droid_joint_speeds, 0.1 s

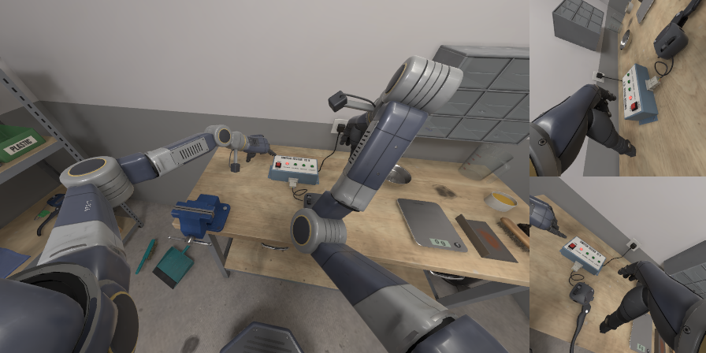R joints -29 72 26 94 -36 -117 -19, 550 -145 340, 0 0 -100, 100 0 0, 96, tips 15 -12 123, 21 106 124, 4 106 125, -13 107 122, -28 104 102. L joints 36 85 -91 66 106 -34 -61, 697 126 175, 50 0 -86, -30 94 -17, 70, tips 15 12 123, 15 -102 125, 6 -44 74, -10 -40 66, -22 -39 60. Torso joints 651. Camera 127 15 636, 70 12 -70, 17 -99 0

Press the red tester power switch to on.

done
